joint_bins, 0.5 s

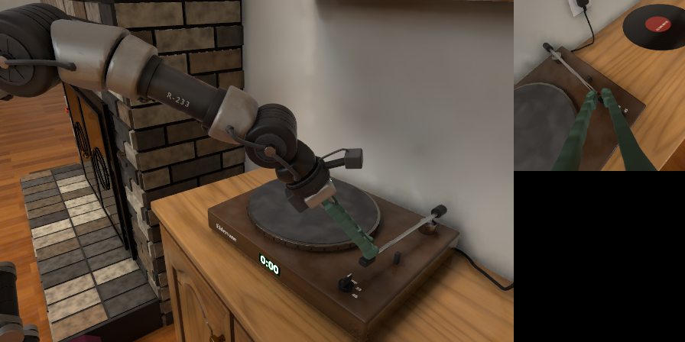R joints 43 64 8 53 0 25 -10, 714 -534 124, 54 -33 -77, -53 -85 0, 9. Torso joints 186. Camera 283 -833 511, 51 74 -45, 82 -57 0

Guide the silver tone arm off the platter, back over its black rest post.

137 135 141 114 129 137 108 19 128
